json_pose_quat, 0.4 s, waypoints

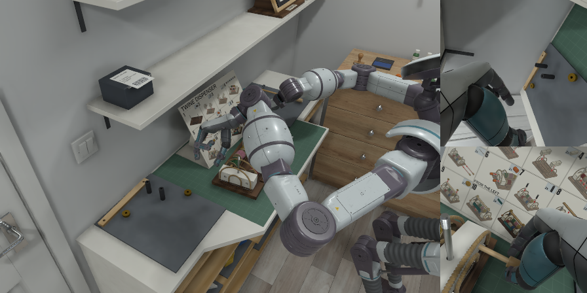R 756 186 57, -6 18 -98, 94 34 0, 18, tips 21 38 153, 29 77 155, 6 77 154. L 594 647 261, -25 61 -75, -93 -38 0, 33, tips 21 -21 153, 21 -94 154, 9 -55 92. Base. Camera -92 1229 1034, 57 -53 -63, -69 -73 -1
{"right": {"position": [0.756, 0.186, 0.057], "rotation": [0.078, -0.571, -0.815, -0.055], "gripper": 0.018, "thumb": [0.021, 0.038, 0.153], "index": [0.029, 0.077, 0.155], "middle": [0.006, 0.077, 0.154]}, "left": {"position": [0.594, 0.647, 0.261], "rotation": [0.199, -0.777, 0.521, 0.292], "gripper": 0.033, "thumb": [0.021, -0.021, 0.153], "index": [0.021, -0.094, 0.154], "middle": [0.009, -0.055, 0.092]}, "base": [0.000, 0.000, 0.000]}

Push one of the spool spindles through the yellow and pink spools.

{"right": {"position": [0.758, 0.180, 0.057], "gripper": 0.003, "thumb": [0.022, 0.044, 0.152], "index": [0.029, 0.074, 0.154], "middle": [0.006, 0.074, 0.153]}, "left": {"gripper": 0.032, "thumb": [0.022, -0.021, 0.153], "middle": [0.009, -0.055, 0.093]}}
